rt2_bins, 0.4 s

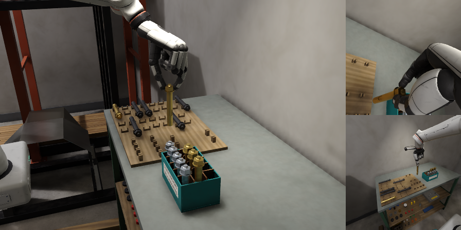R 639 -109 251, -8 -12 -99, 86 -51 0, 7, tips 22 47 176, 23 87 177, 10 64 89, -15 61 79, -31 59 72. Base. Camera 284 -982 553, 35 85 -40, 92 -39 -3

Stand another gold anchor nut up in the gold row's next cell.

0 120 57 131 119 132 115 255 128 128 128 128 128 128 128 128 128 128 128 128 128 128 128 128 128 128
